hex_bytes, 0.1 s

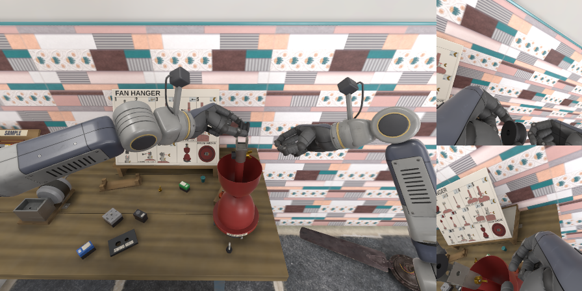R 147 310 408, -86 49 -11, 5 30 95, 6, tips 17 32 107, 18 63 108, 7 43 74, -10 40 66, -22 39 59. L 55 246 409, 91 42 1, 0 2 -100, 13, tips 15 -27 124, 15 -66 125, 7 -44 66, -10 -42 59, -21 -41 54. Base. Head 0 36. Camera 1378, 0 59 81, 100 0 0

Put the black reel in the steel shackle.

800800800800800800EF08008008008008008008008008008008008008008008007EB80480B800800800FFF800800800800800800800800800800800800800800800800800800800800
